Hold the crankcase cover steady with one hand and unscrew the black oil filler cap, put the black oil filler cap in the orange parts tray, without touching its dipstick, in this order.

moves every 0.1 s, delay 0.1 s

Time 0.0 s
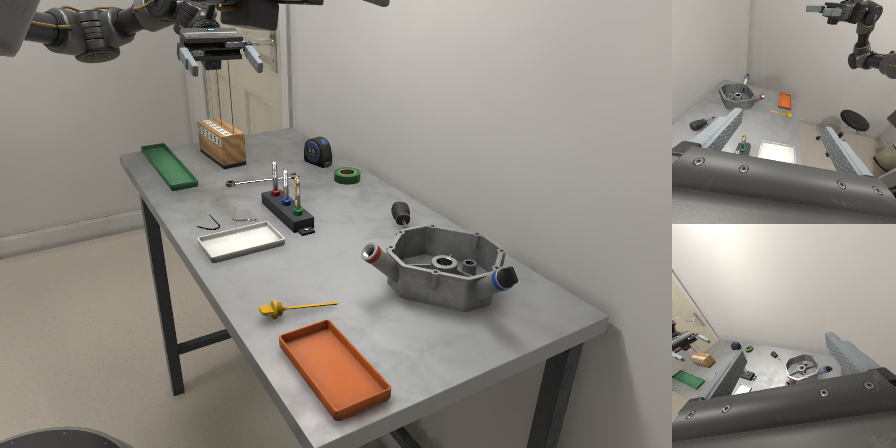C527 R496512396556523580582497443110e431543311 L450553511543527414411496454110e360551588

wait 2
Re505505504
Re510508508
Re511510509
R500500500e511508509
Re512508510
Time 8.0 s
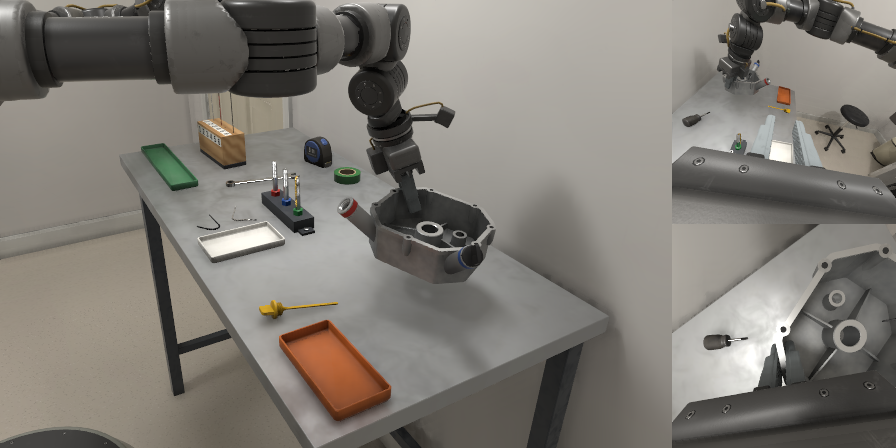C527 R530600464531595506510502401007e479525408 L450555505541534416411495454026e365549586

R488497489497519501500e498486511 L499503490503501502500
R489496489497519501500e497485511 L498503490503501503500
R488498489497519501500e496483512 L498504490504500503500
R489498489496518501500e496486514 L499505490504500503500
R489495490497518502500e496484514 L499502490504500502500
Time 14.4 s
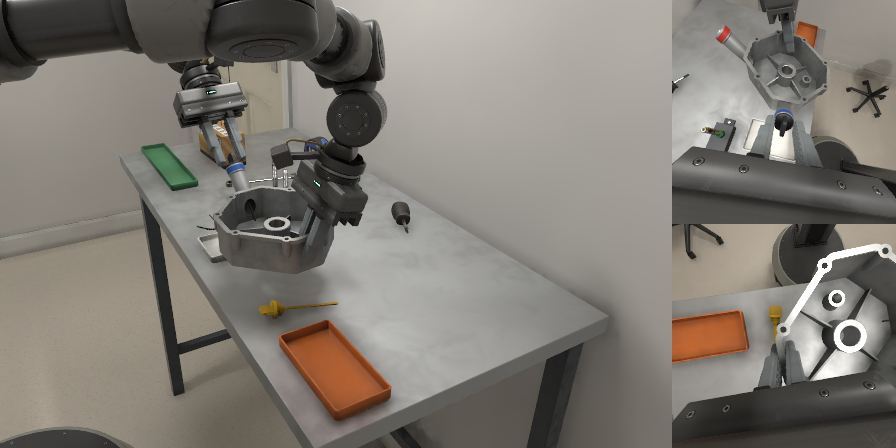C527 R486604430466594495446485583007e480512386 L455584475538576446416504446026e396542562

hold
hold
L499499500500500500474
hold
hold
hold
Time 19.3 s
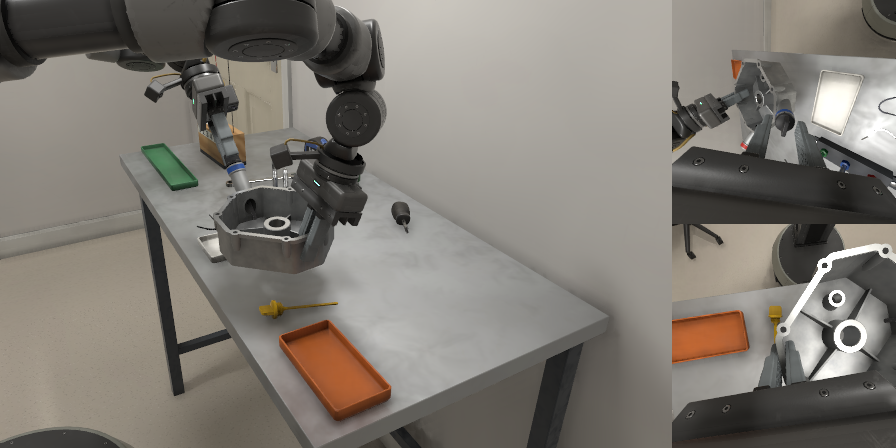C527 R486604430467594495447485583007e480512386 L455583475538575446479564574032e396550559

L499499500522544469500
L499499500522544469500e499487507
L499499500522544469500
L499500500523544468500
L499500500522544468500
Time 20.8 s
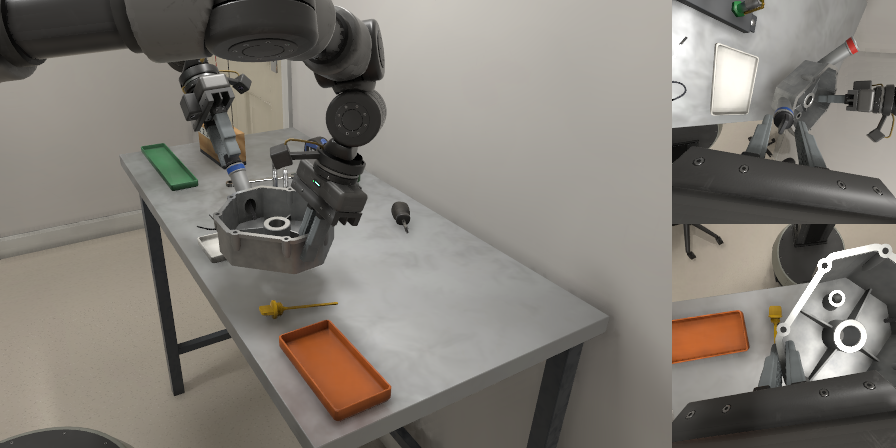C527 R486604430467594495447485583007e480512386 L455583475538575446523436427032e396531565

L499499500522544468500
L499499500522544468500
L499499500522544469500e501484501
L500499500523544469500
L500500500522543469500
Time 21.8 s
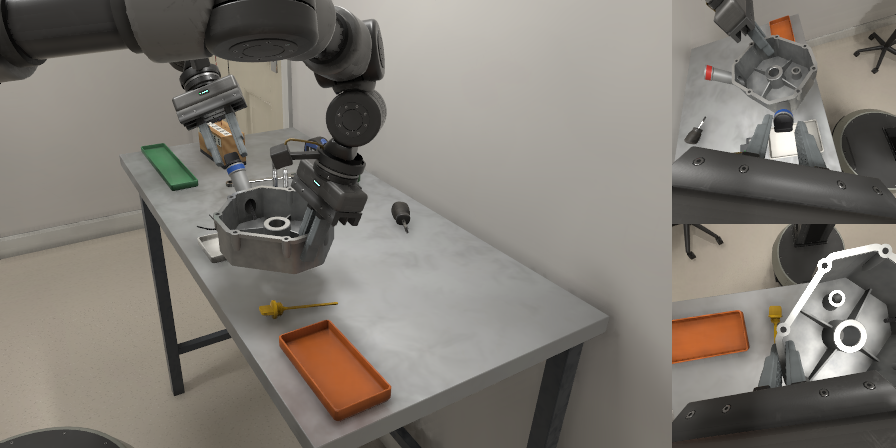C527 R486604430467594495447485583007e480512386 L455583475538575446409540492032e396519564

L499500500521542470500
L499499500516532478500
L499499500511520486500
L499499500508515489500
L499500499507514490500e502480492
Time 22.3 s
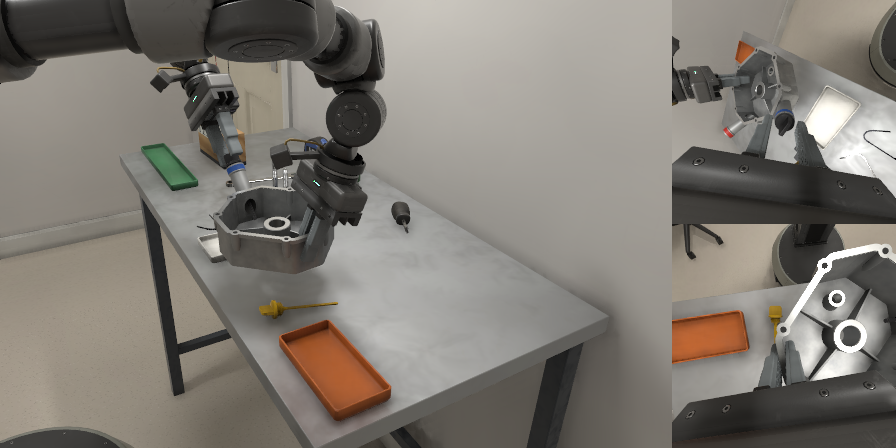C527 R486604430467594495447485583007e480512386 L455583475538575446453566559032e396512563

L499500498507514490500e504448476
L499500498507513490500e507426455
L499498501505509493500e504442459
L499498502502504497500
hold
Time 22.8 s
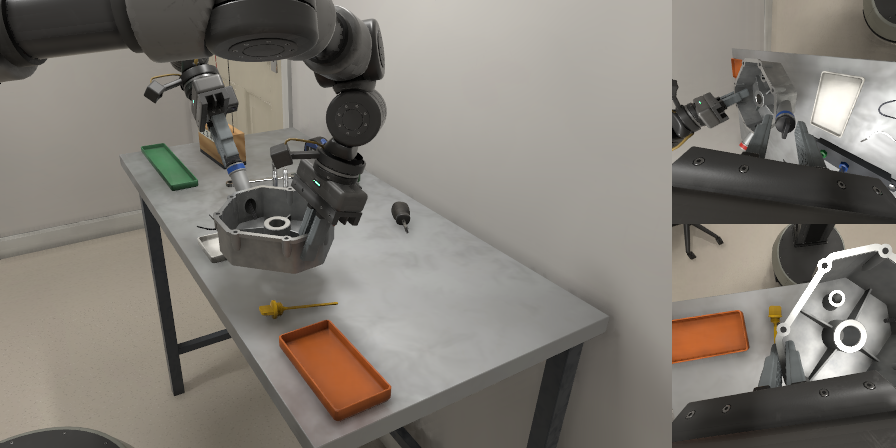C527 R486604430467594495447485583007e480512386 L455583475538575447477564573032e398488548

hold
hold
L499499499
L499499498
L499499498
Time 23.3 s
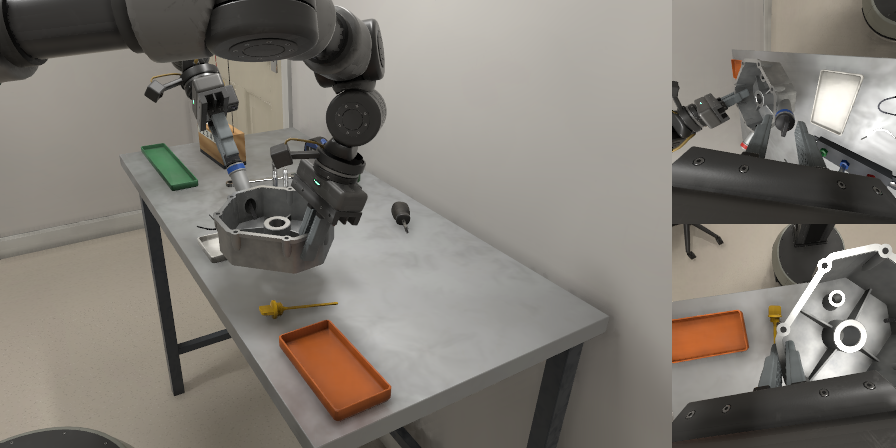C527 R486604430467594495447485583007e480512386 L455583475538575446477564573032e398488549

hold
hold
L499499500
hold
L499499500500500500468
hold
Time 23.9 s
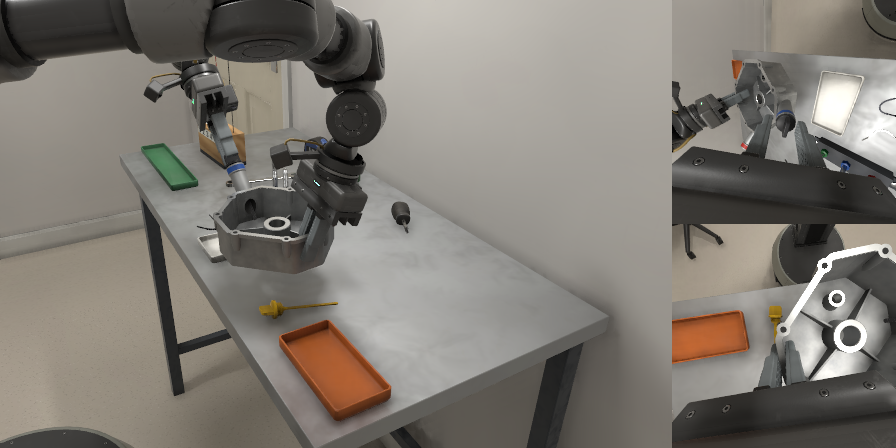C527 R486604430467594495447485583007e480512386 L455583475538575446477564573032e398488548

hold
hold
hold
hold
hold
hold
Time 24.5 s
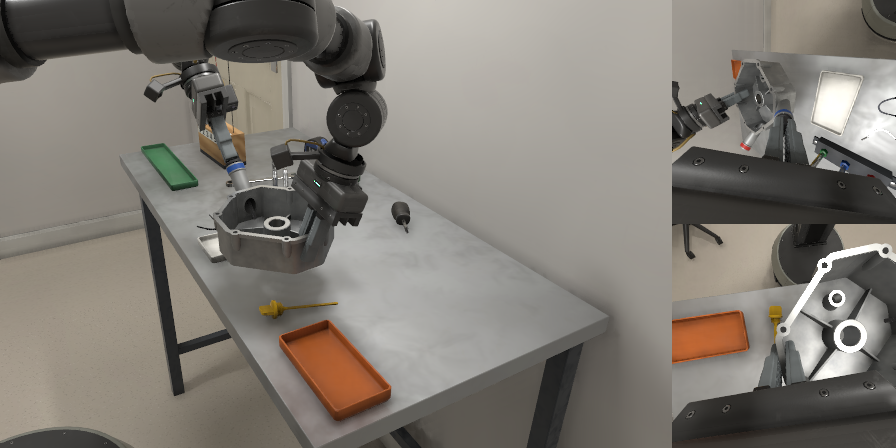C527 R486604430466594496447485583007e480512386 L454583475538575446477564573004e398488548

L500499499497495503500
L500499499489479515500e500504503
L500499499481464525500
L499500499478457530500e498519518
L499500500477456531500
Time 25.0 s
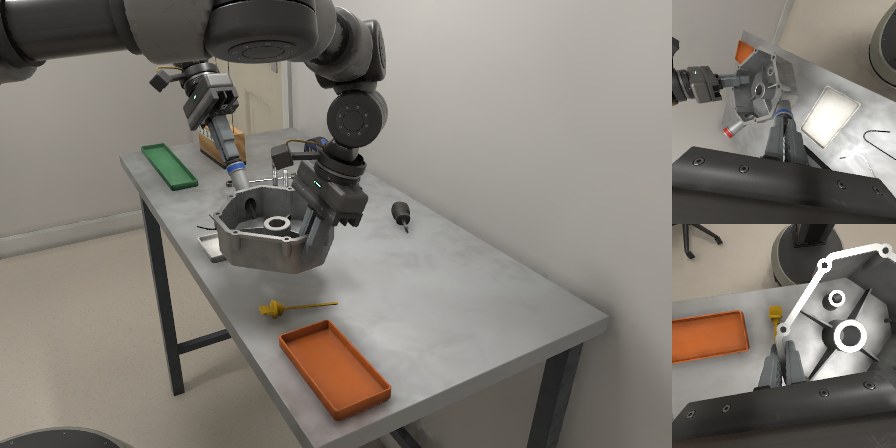C527 R486604430466594496446485583007e480512385 L455583475538576446433562541004e398492552

L499500501477455532500
L499500500477455532500
L499499499477456531500
L499499499478457530500
L499500500478456531500
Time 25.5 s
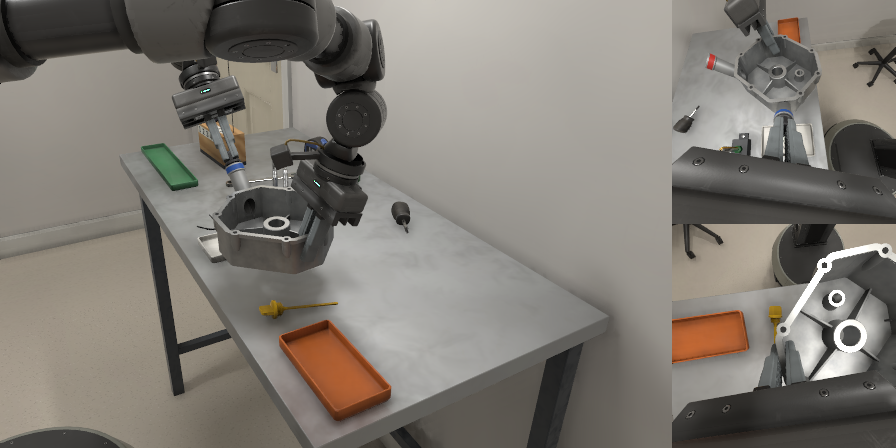C527 R486604430466594495446485583007e480512386 L455583475538576446411512456004e397501558

L499500500477456531500e499513507
L499500500477456531500
L499499500478456531500
L499499499478457531500
L499499500477456532500
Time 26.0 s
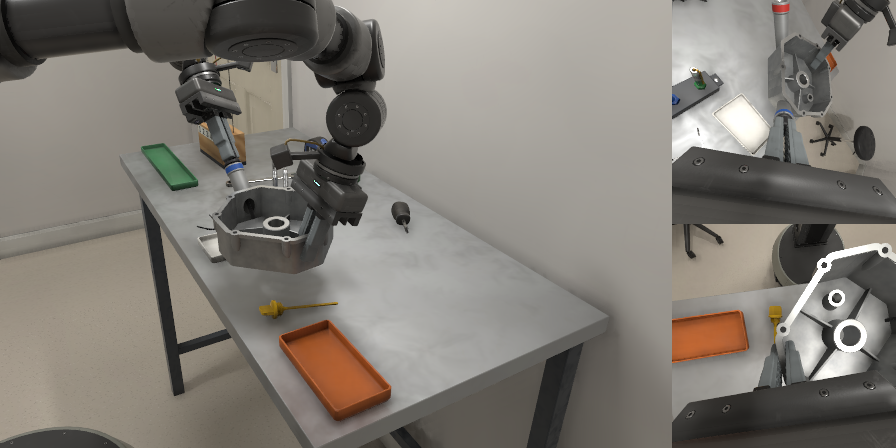C527 R486604430466594495446485583007e480512386 L454583475538575446479450416004e396508562

L499500500478456531500e500512503
L499500500478457531500
L499499499477456531500
L499499499478457531500
L499499499477456531500e500513502
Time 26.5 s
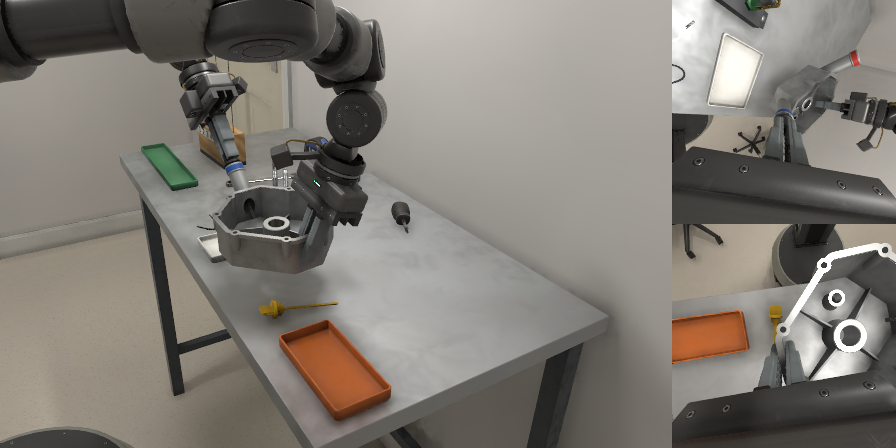C527 R486604430466594496446485583007e480512386 L454583475538575446567438460004e396515564

L499499499477456531500
L499499499477457531500
L499499499477456531500e499514501
R499497501501500501500 L499500499477456531500
L500499499477456531500
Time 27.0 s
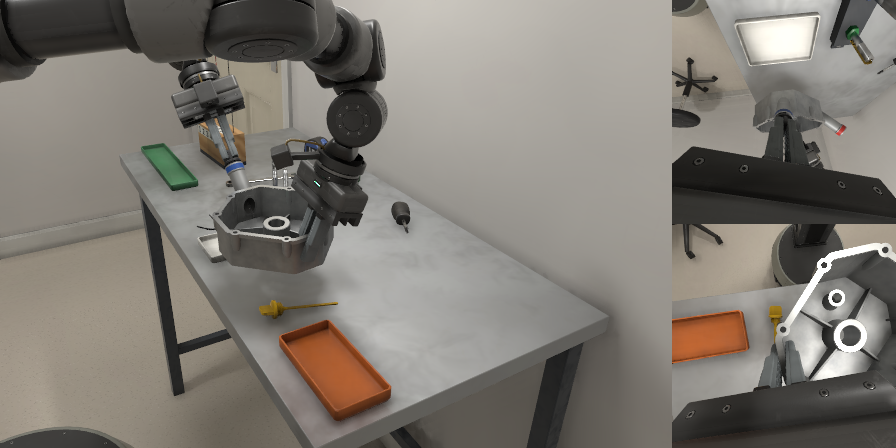C527 R486604430466594496446485583007e480512386 L454583475538576446588488545004e396522565

L500499499477457531500e501513500
L500499499477457531500
L499499499477456531500
L500499499477456531500e501512498
L500499499478456531500
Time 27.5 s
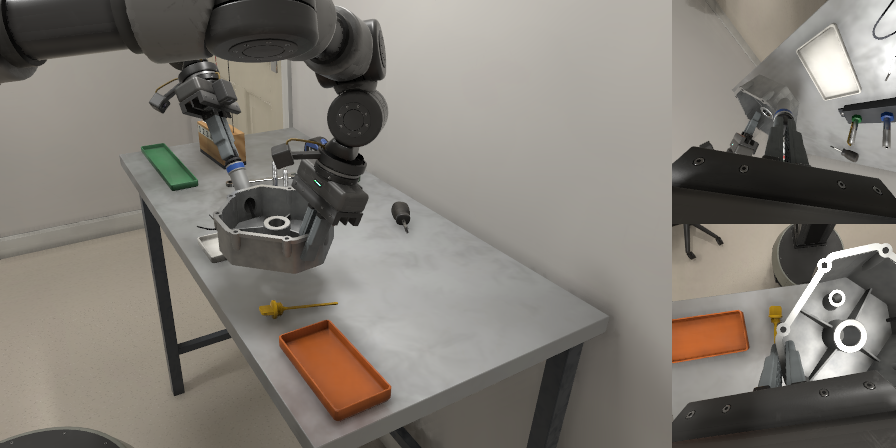C527 R486603430466594495446485583007e480512386 L454583475538575446521550584004e395529565

L500499499480461528500
L499500499488477516500
L499500499495492505500
hold
L500499499500500500500
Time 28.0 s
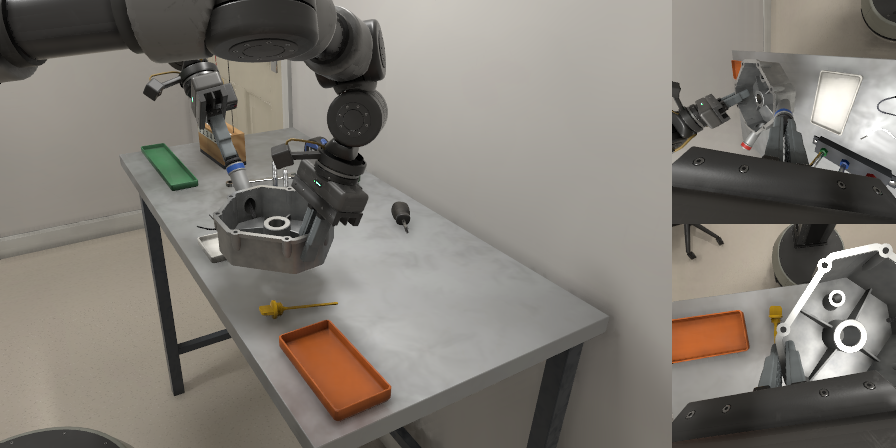C527 R486604430466594495446485583007e480512386 L454583475538575446477564573004e395532565

L500499499
hold
L500500499500500500528
hold
L499499500
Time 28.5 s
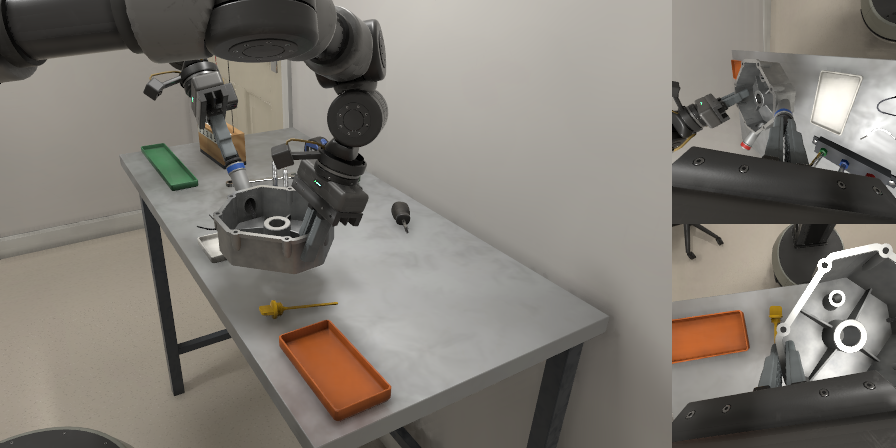C527 R486604430466594495446485583007e480512386 L454583475538576446476564573014e396532564

hold
hold
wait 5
L499500501
hold
hold
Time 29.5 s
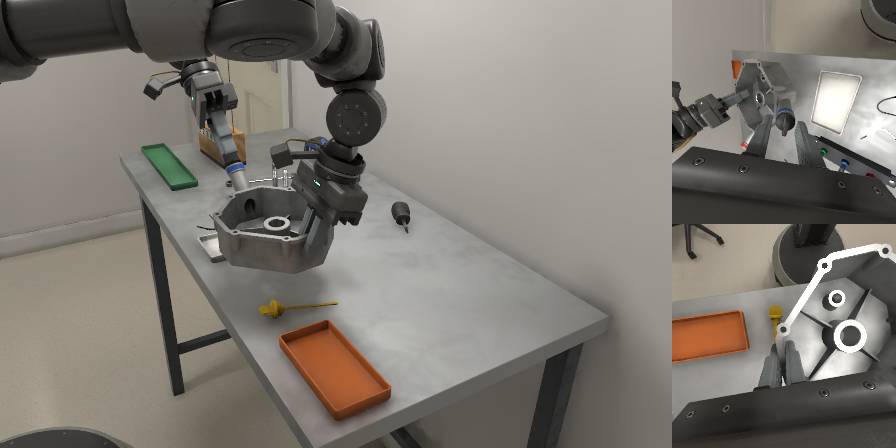C527 R486604430466594495446485583007e480512386 L454583475538576446477564573032e395532565

hold
L499500500509518487500
L499500500517535475500e499490502
L499499500522543469500
L499499500522544468500
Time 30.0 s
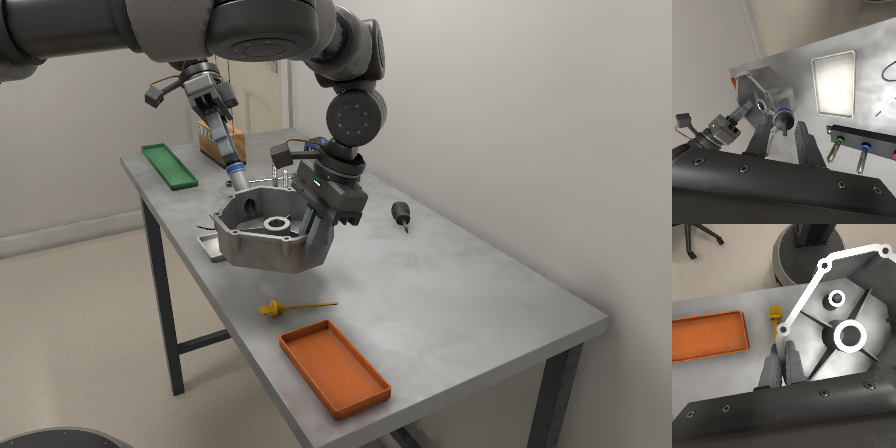C527 R486604430466594495446485583007e480512386 L454583476538575446525548584032e395529565

L499500500522544469500e501485501
L500500501523544469500
L500499500523544468500
L499499499522544469500
L498499500522544469500
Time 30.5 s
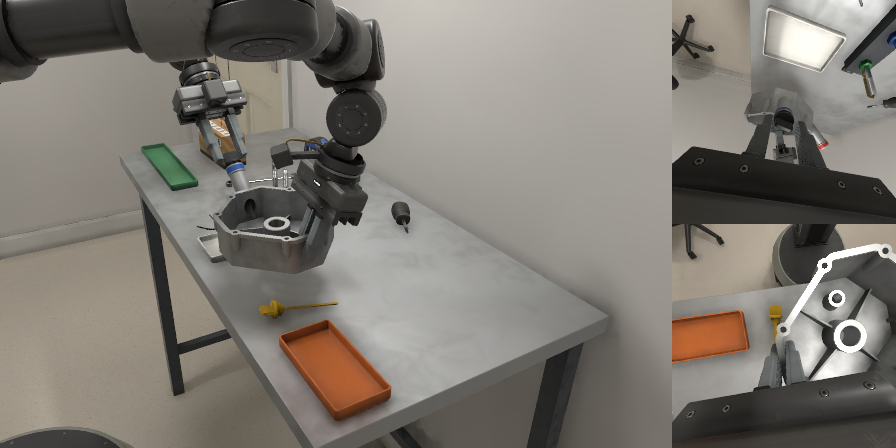C527 R486604430466594495446485583007e480512386 L454583475538575446590485542032e395522565

L499499500522544469500e500484499
L499500501522543469500
L499499500523543468500
L499500500523544468500
L499499500523545468500e501486496
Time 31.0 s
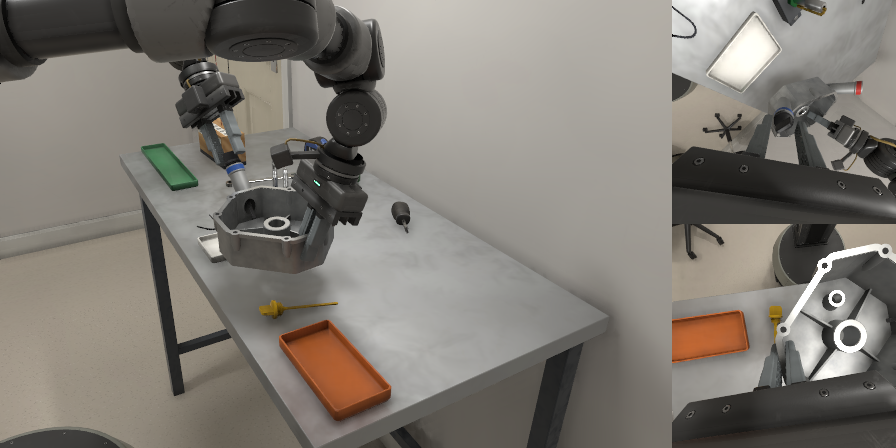C527 R486604430466594495446485583007e480512386 L454583475538575446565437457032e396515564

L499499500522544469500
L499499500522543469500
L499500500522544469500e501485495
L499500500522544469500
L499499500522544469500
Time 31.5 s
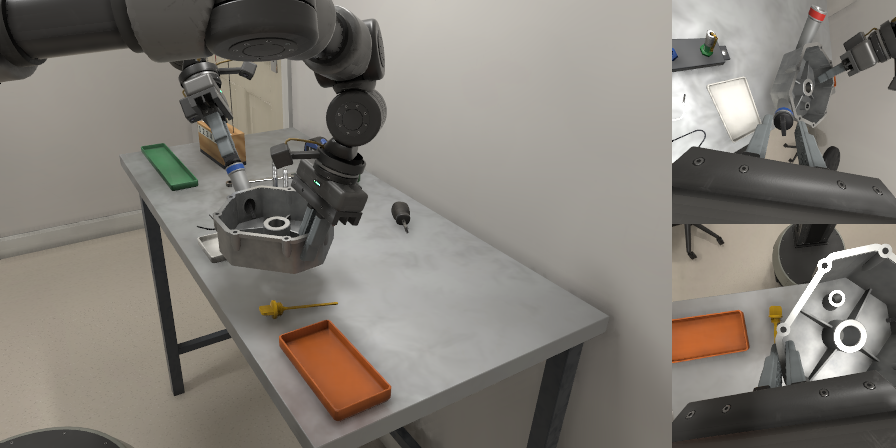C527 R486603430466594495446485583007e480511386 L454583476538575446475452416032e396508562

L499499500522544469500
L499499500522543469500e501485493
L499500500522544468500
L499499500522544468500
L499499500523544468500
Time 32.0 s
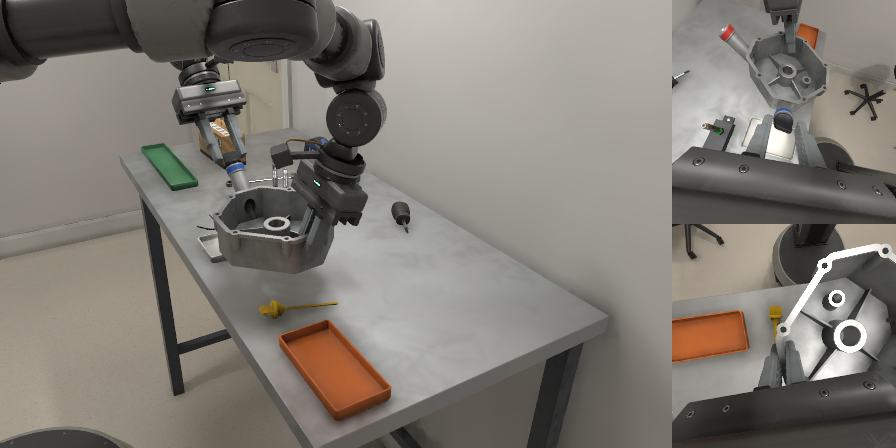C527 R486604430466594495446485583007e480512386 L454583475538575446413508451032e396502559

L499500501523544469500e501484491
L500499500522544469500
L500499500522544469500
L499500500522543469500
L499500500521541471500e502488489
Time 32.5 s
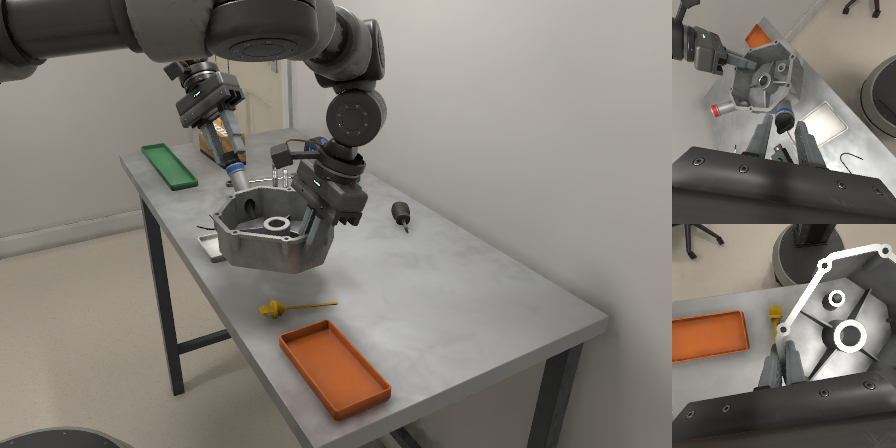C527 R486604430466594495446485583007e480512386 L454583476538575446429561535032e397495555

L499499500519537474500e502484486
L499499500514528480500e502479481
L499499500507514490500
hold
R499497501
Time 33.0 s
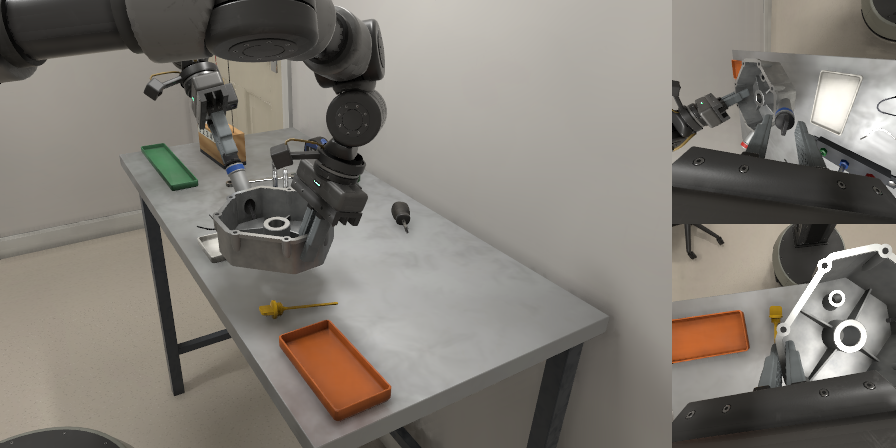C527 R486604430466594495446485583007e480512386 L454583475538575446477564573032e398488549

L499500501500500500500
hold
hold
L499499499500500500468
hold
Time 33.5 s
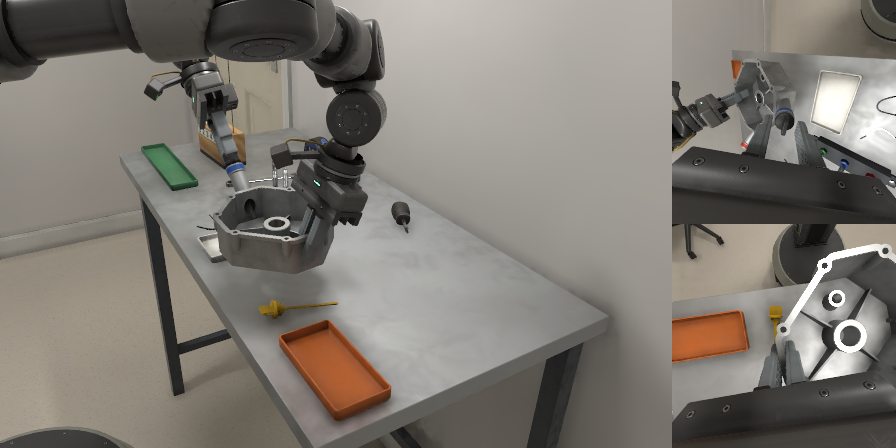C527 R486604430466594495446485583007e480512386 L454583476537575446477564573027e398488548

hold
hold
hold
hold
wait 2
L499500500495490506500
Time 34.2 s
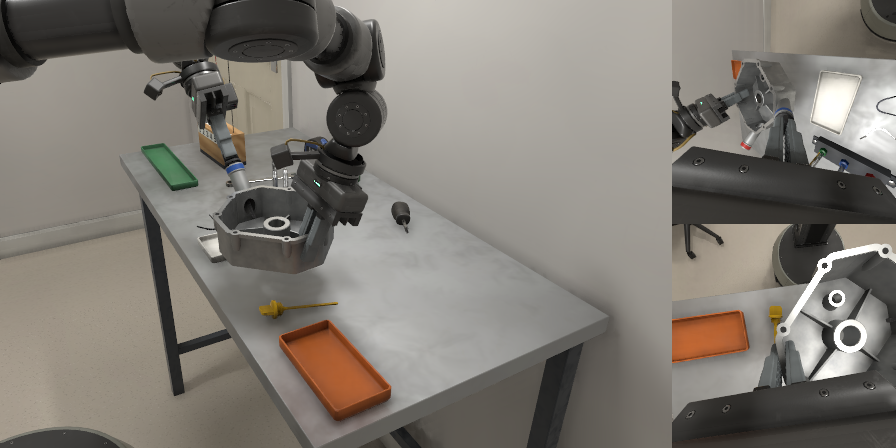C527 R486604430466594495446485583007e480512386 L454583476537575446477564573004e398487548

L499499500487474518500
L500499500480461527500
L500500500478456531500e498520517
L500500500478456531500
L499500501478456530500
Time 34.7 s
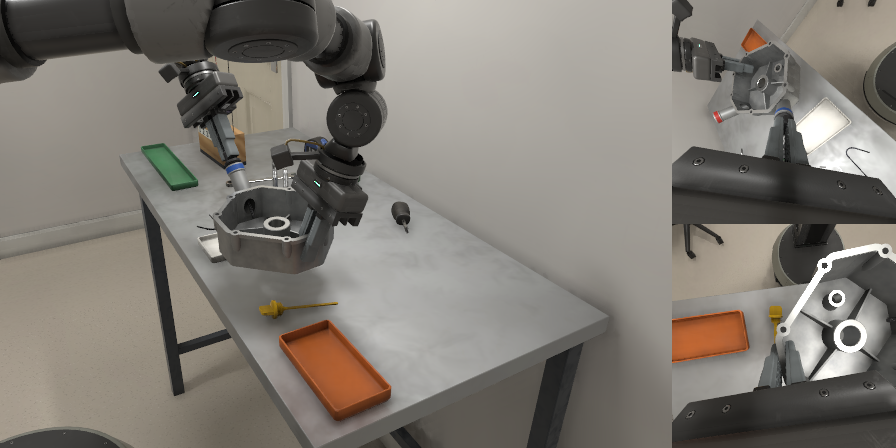C527 R486604430466594495446485583007e480512386 L454583476537575446417554518004e397495555

L499500500478456530500
L499500500478456531500
L500499500478456532500
L500500500478456532500e500511505
L499500500478456531500
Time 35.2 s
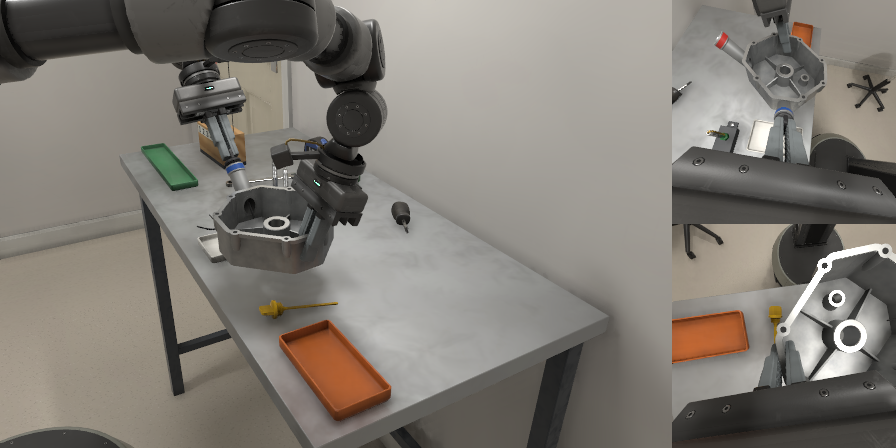C527 R486604430466594495446485583007e480512386 L454583476537575446422494438004e396502560

L499500500478456531500
L499499500478456532500
L499499500478456532500e500511504
L499500499478456531500
L499500499478456531500
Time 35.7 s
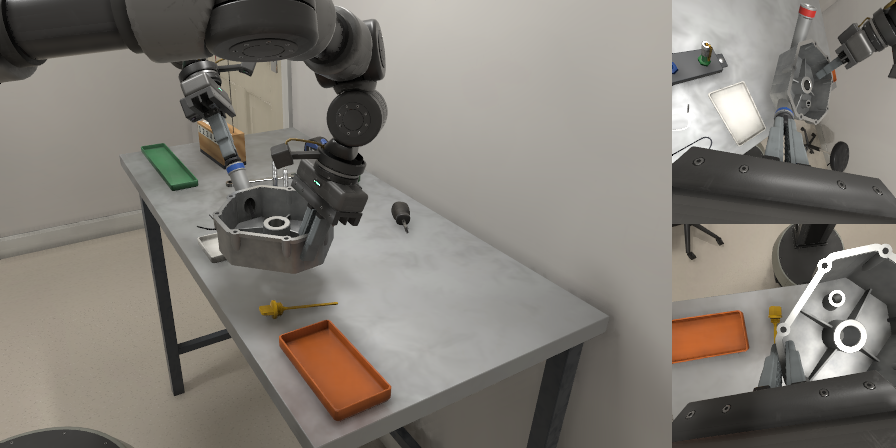C527 R486604430466594495446485583007e480512386 L454583476538575446504440420004e396509563

L499500500478456532500e500512503
L499499500477456532500
L499499500477456531500
L499499500478456531500
L499499500478456531500e499511503
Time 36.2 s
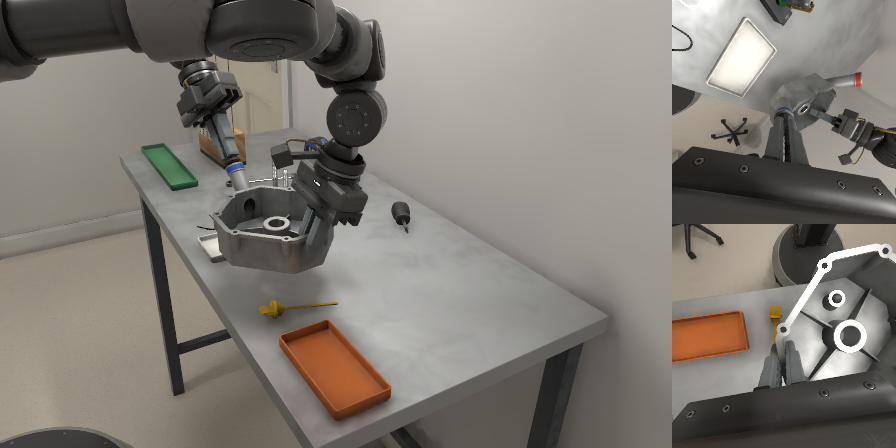C527 R486604430466594495446485583007e480512386 L454582476538575446577442473004e395515565

L499499499477456531500
L499500499478457531500
Re500500497 L500499500478456531500e500512501
L499500500477455531500
L499499500477456531500
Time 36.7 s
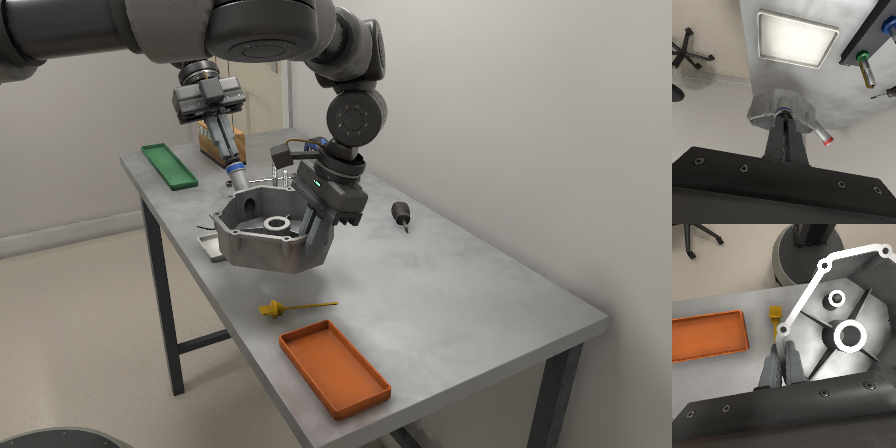C527 R486604430466594495446485583007e480512386 L454582476538575446578505562004e395523566

L499500500477456531500e500511501
L500499500478457531500
L499499500478456531500
L499499500478455531500
L499500500482465524500
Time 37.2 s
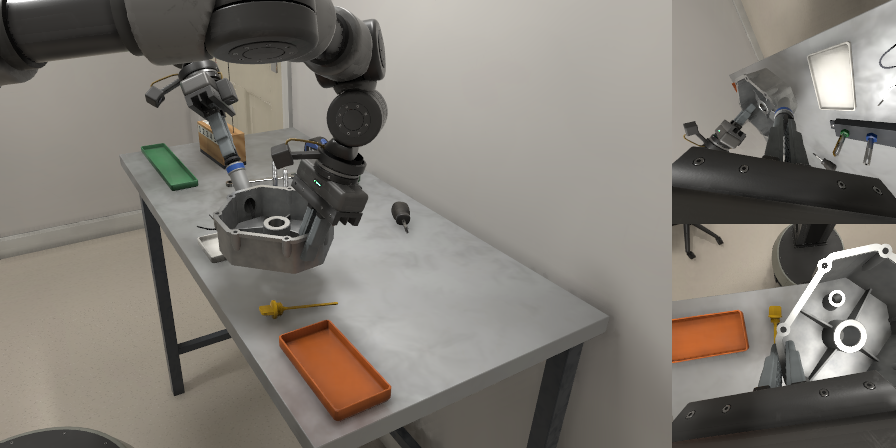C527 R486604430466594495446485583007e480512386 L454582476538576446506556583004e395528566

L499500500490482513500
hold
hold
hold
L499499500500500500528
hold
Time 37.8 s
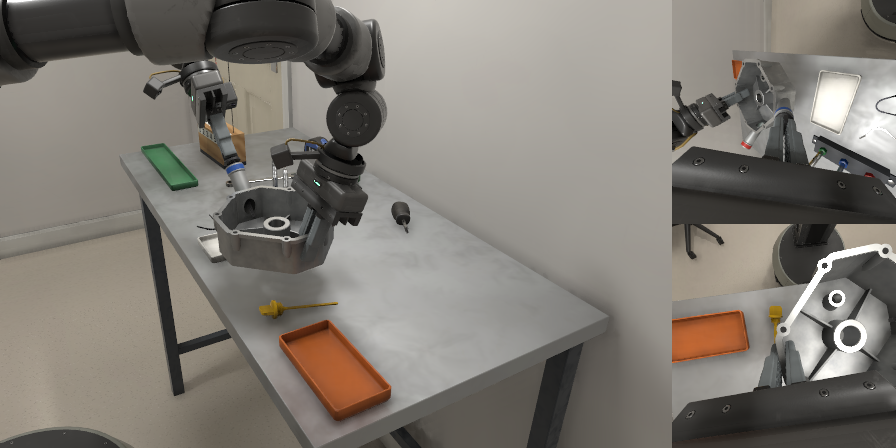C527 R486604430466594495446485583007e480512386 L454582476538575446477564573004e395532566

hold
hold
hold
hold
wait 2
L499499500509516488500
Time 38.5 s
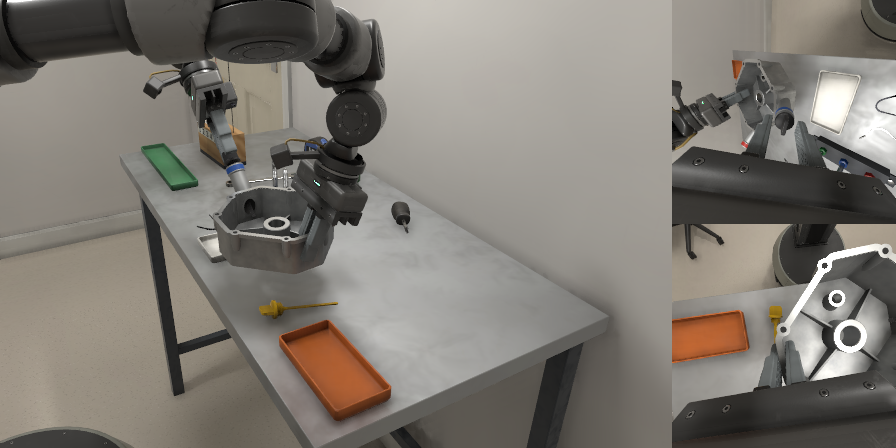C527 R486604430466594495446485583007e480512386 L454582476537575446477564573032e395532566

Re500500498 L499499500517533476500e500487500
L499499499521541471500
L499500500521541471500
L499500500521541471500
L500499500520541471500e500487500
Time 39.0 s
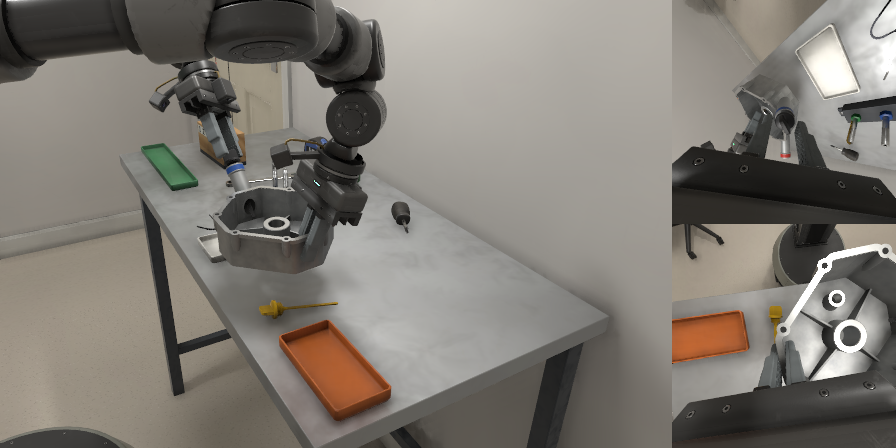C527 R486604430466594495446485583007e480512386 L454582476538575446547534581032e395527566

L499499500521541471500
L499500500521541470500
L499500500521541471500
L499500500521541471500e500486499
L499499500521541471500
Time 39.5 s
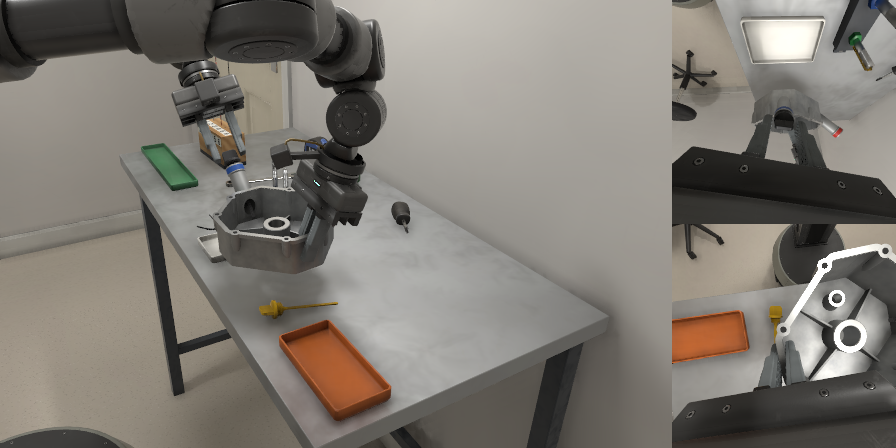C527 R486604430466594495446485583007e480512386 L454582476538576446593467518032e395519565

L499499500521541471500
L499499500521541470500
L499500500520541471500e500487498
L499499500521541471500
L500499500519538473500
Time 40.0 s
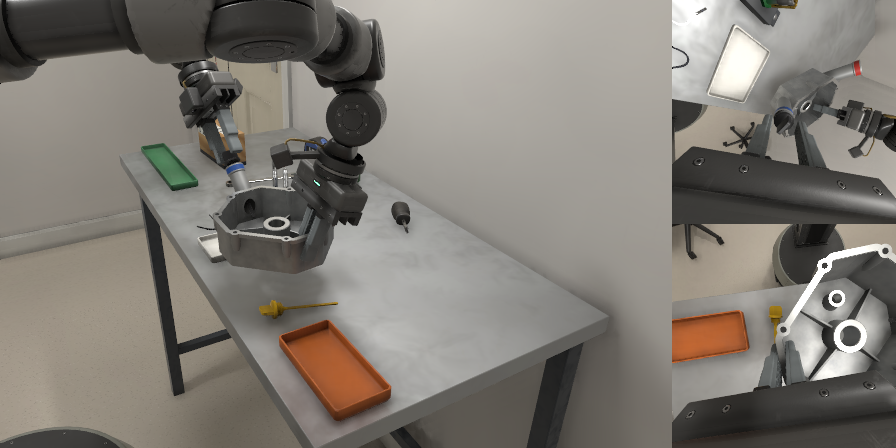C527 R486604430466594495446485583007e480512386 L454582476538575446548435442032e396512564

L499500500512524482500
L499500500505510493500
hold
L500499500500500500500
hold
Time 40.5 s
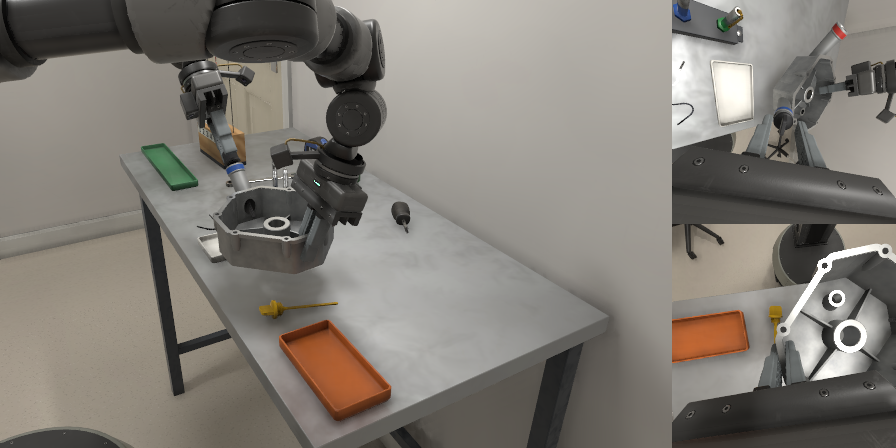C527 R486604430466594495446485583007e480512386 L454582476538575446523436427032e396511563

L499499500500500500468
hold
hold
hold
hold
hold
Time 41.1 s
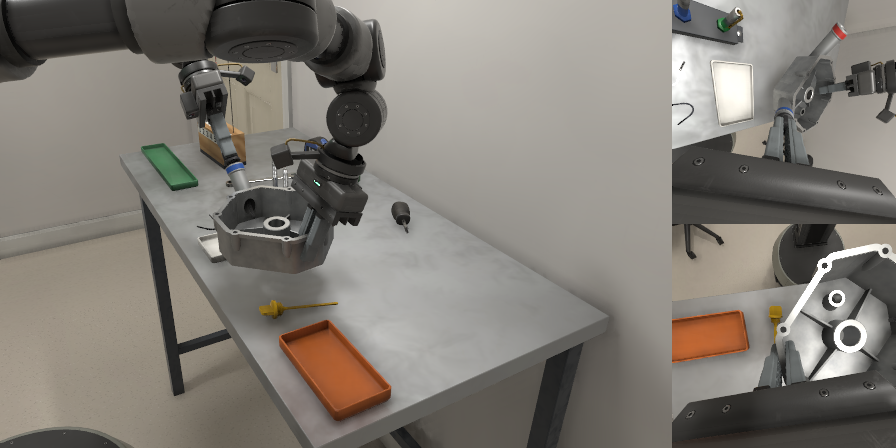C527 R486604430466594495446485583007e480512386 L454582476537575446523436427004e396511563

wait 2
L499500500498497502500
L499500500491482512500
L499500500483466524500e499508503
L500499500479457530500
L500499500478456531500
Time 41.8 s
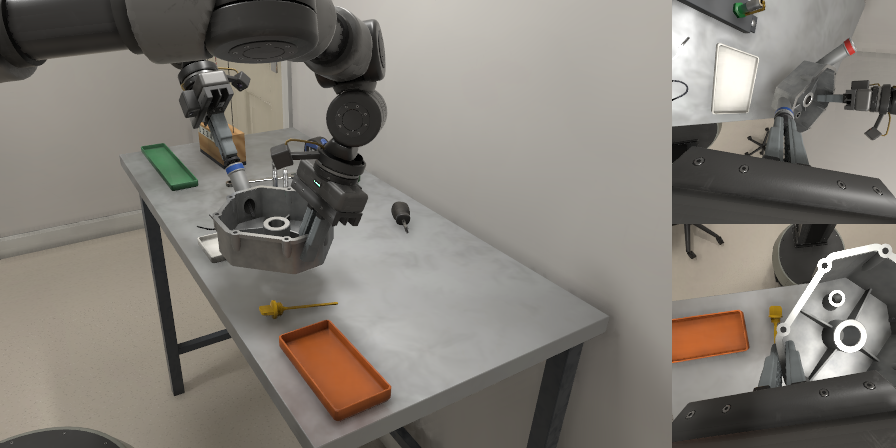C527 R486604430466594495446485583007e480512386 L454582476538575446558435450004e395514564

L500499500478456531500
L499500500478456531500
L499500500478456531500e500510501
L499500500478456531500
L499500499478456532500
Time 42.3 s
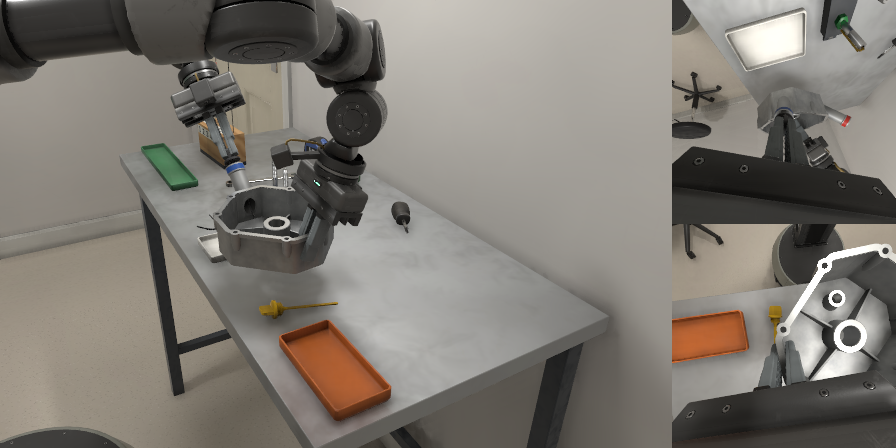C527 R486604430466594495446485583007e480512386 L454582476538575446592471525004e395520566

L499499500479459530500
L498498501486473520500
L498496502
hold
hold
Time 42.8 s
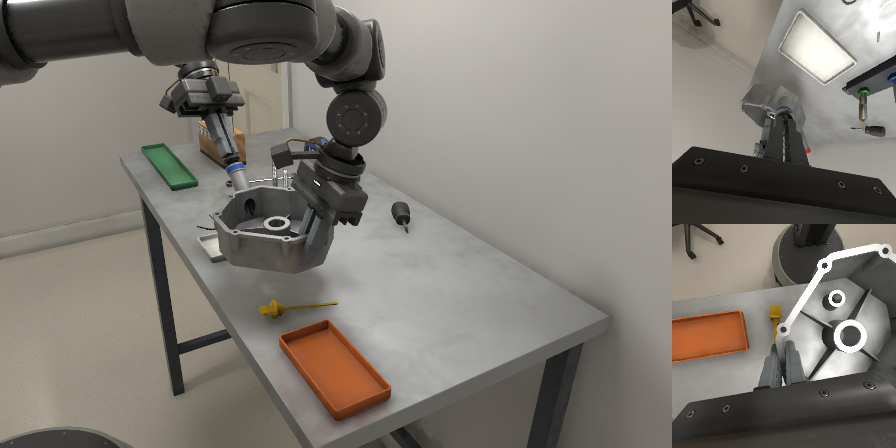C527 R486604430466594495446485583007e480512386 L454581477538575446566519573004e395524566

L499499500
hold
L498498501
L496493504
L493487509
L489479514
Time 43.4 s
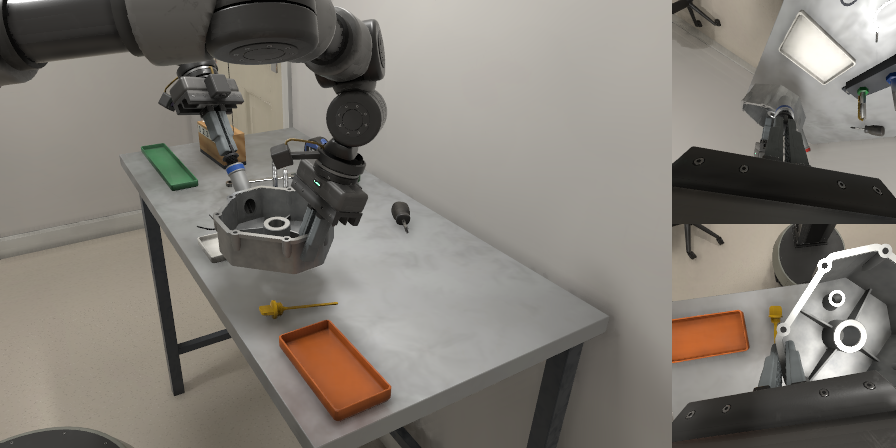C527 R486604430466594495446485583007e480512386 L453580477538575446566519572004e394524567

L486475518e484479515
L485473520
L485473519
L487476516
L489479514
